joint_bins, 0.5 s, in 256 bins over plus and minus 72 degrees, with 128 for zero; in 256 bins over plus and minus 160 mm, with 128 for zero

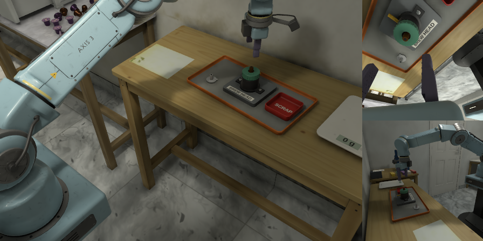R joints -3 66 -43 49 12 92 170, 737 -132 171, -1 1 -100, -71 -70 0, 72. Torso joints 480. Base. Camera -9 -534 698, 53 50 -68, 65 -76 -6

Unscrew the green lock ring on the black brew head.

125 136 120 130 142 122 128 255 128 128 128 128
